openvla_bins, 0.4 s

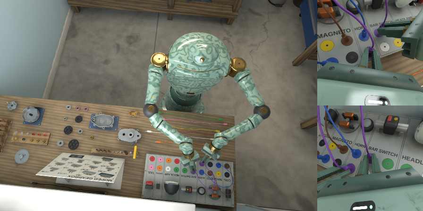R 219 406 1362, 28 85 44, -91 38 -15, 11. L 288 364 1388, -41 78 46, -82 -54 19, 11. Base. Camera 1477, 1 -34 -94

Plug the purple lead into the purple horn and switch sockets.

129 134 141 128 128 128 0 128 127 127 128 128 128 1 128 128 128
